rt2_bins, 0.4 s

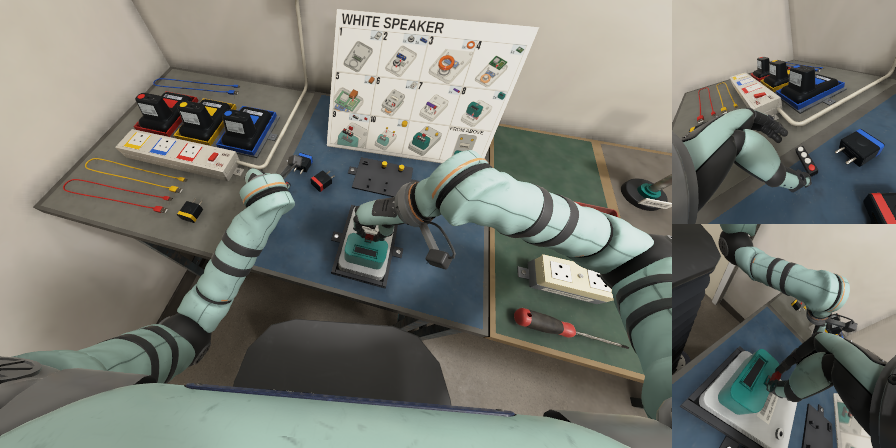R 340 -38 108, 1 0 -100, 26 97 1, 5, tips 13 26 105, 13 50 106, 6 37 55. L 503 188 42, 53 -22 -82, -38 -93 0, 57, tips 13 -4 105, 18 -74 105, 3 -74 106. Base. Head 4 54. Camera 133 5 539, 47 4 -88, 7 -100 -1

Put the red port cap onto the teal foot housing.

0 127 128 127 128 129 128 255 128 128 128 128 128 128 128 128 128 128 128 128 128 128 128 74 128 128 128 128 128 128 128 128 128 128 128 128 128 128
